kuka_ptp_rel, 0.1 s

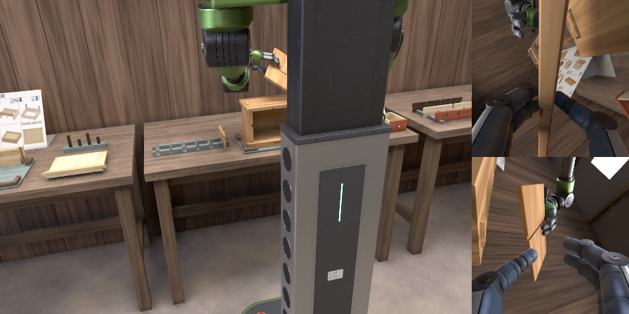R joints 29 16 85 77 -77 -96, 646 -277 1079, 45 76 46, -55 -17 82, 33, tips 0 -25 145, 12 25 147, -12 24 147. L joints -15 58 56 24 -86 -92, 758 -136 1143, -3 -92 -39, 53 32 -79, 5, tips 0 10 144, 12 -11 147, -12 -12 146. Torso joints 609. Base. Camera -927 416 1489, 89 -18 -41, -22 -97 -5

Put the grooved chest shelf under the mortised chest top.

L: PTP_REL {A1 -0.13, A2 0.55, A3 -1.66, A4 2.51, A5 -0.46, A6 -2.56}
L: GRIP(0.0)
